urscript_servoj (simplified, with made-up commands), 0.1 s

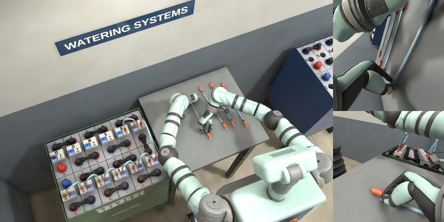R joints 75 16 -57 49 141 -101 -11, 473 38 862, -54 -4 -84, -5 100 -2, 4, tips 13 27 105, 13 50 106, 5 37 62. L joints 74 30 -59 56 106 -51 -55, 673 50 870, 44 -1 -90, -5 100 -4, 0, tips 13 -31 105, 14 -47 106, 6 -37 56. Torso joints 229. Base. Camera -41 485 2394, 41 -17 -90, -35 -94 2
right: servoj([1.3032, 0.2816, -0.9878, 0.8526, 2.4640, -1.7685, -0.1951])
right: rq_move(243)
right: set_thumb([0.013, 0.027, 0.105])
right: set_index([0.013, 0.050, 0.106])
right: set_middle([0.005, 0.037, 0.062])
left: servoj([1.2958, 0.5306, -1.0286, 0.9732, 1.8453, -0.8893, -0.9664])
left: rq_move(255)
left: set_thumb([0.013, -0.031, 0.105])
left: set_index([0.014, -0.047, 0.106])
left: set_middle([0.006, -0.037, 0.056])
set_torso([0.229])
set_base([0.000, 0.000, 0.0000])

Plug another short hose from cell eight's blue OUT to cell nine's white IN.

right: servoj([1.3005, 0.2791, -0.9900, 0.8474, 2.4586, -1.7675, -0.1996])
right: rq_move(237)
right: set_thumb([0.011, 0.027, 0.105])
right: set_index([0.012, 0.052, 0.105])
left: servoj([1.3012, 0.5341, -1.0282, 0.9779, 1.8468, -0.8960, -0.9579])
left: set_thumb([0.013, -0.041, 0.102])
left: set_index([0.015, -0.035, 0.102])
left: set_middle([0.006, -0.037, 0.054])
set_base([0.000, 0.000, -0.0002])
